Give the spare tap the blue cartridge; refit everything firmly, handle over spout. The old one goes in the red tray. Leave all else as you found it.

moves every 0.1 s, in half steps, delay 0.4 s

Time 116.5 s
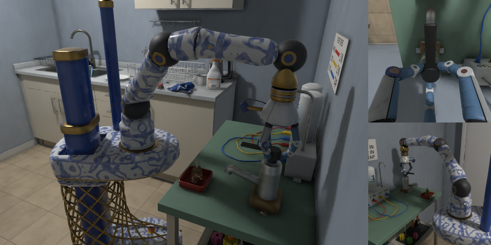C522 R560583396500600500581500558031t500479645i521513645m479513646e488521433

R500520500
R500528500
R500534500
R500534500i454472454m548472451
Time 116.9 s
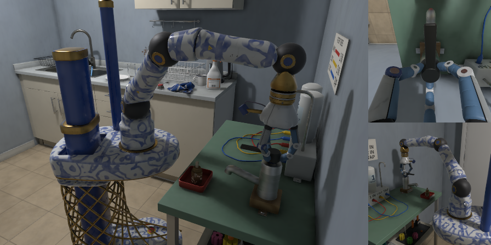C522 R560585396500600500581500558031t500479645i521513645m479513646e487520433

hold
hold
R502516501t500536475i457474462m545473459
R502502501t500532481i462476470m541475467
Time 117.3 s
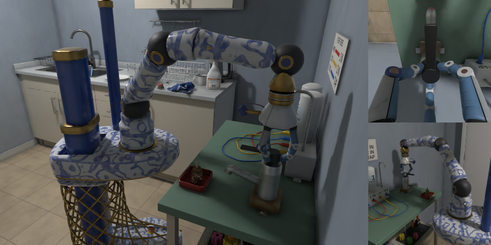C522 R560586396501600499581500558031t500480644i520513644m478513645e487520433

R500500500t500527485i467479477m536478475
R500500500t500522489i472483483m530482481
R500496500t500517493i479488489m524487488
R500492500t500511496i486492494m516491493
Rt500507498i492495497m510494496
